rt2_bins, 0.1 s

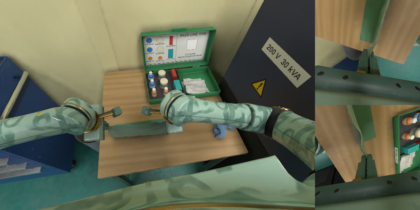R 353 -111 185, 32 -3 -95, 94 -7 32, 2. L 377 135 184, 32 -7 -95, -95 7 -32, 2. Base. Head -11 56. Camera 105 -14 687, 55 -11 -83, -20 -98 0

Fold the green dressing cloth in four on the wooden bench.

0 126 128 125 127 129 129 245 124 129 125 128 130 130 245 128 128 128 128 128
